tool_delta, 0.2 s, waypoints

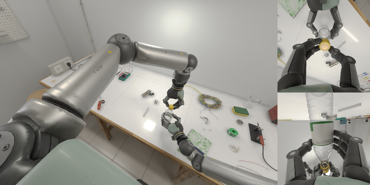R 204 652 419, -18 22 96, -98 0 -19, 49, tips 0 -36 145, 23 31 146, 0 31 146, -23 30 146. L 207 547 436, 0 100 0, -100 0 -4, 20, tips 0 21 145, 23 -14 146, 0 -16 146, -23 -77 145. Camera 768, 0 71 71, 100 0 0

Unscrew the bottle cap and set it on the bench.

R504500500500500500485t500533488i500484497m500482496r500485496 L500505499500500446485t500478491i500517492m500519492r500501500
